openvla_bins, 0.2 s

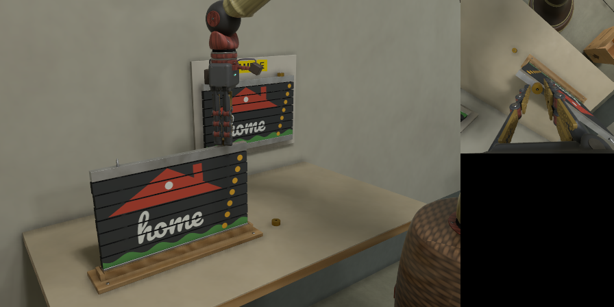R -11 -46 1026, 2 96 28, -28 28 -92, 32. Base. Camera 538, -2 -96 -29

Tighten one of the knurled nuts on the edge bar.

128 128 128 127 47 103 62 128 128 128
